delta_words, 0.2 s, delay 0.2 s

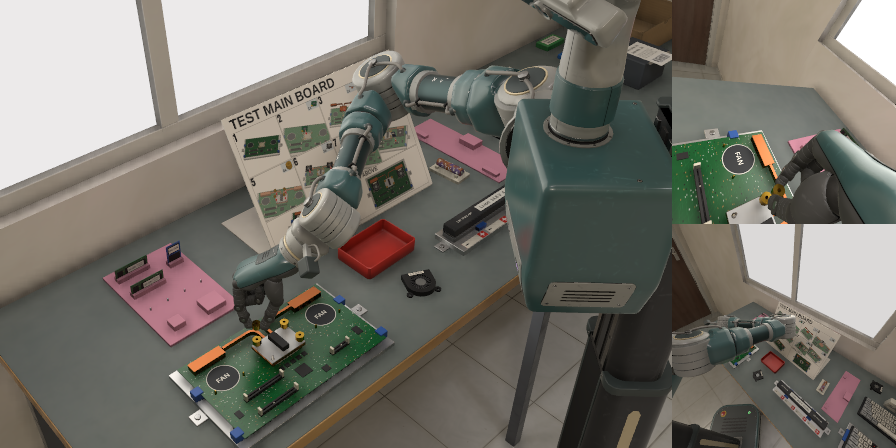R -131 915 890, -8 98 -16, -99 -6 9, 3, tips 16 34 125, 16 58 126, 6 45 63, -10 43 56, -22 42 51. Base. Camera 1802, 0 63 78, 100 0 0

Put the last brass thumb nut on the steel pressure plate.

R right 25 down 14 near 31 tipnear 5 ccw 18 tipright 6 close 3t502513496i502488496m500500500r500500500l500500500 B500500500
